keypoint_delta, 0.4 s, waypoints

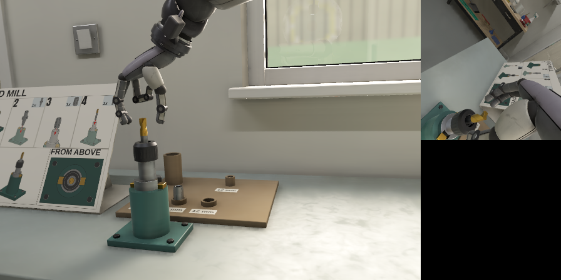R -112 52 558, 0 100 0, -95 1 31, 48, tips 13 9 105, 20 70 106, 5 70 105, -8 34 55. Base. Camera 1051, -1 17 99, 100 4 0

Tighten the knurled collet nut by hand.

R500544500499501554497499450t500499500m500500500r500500500 B500500500
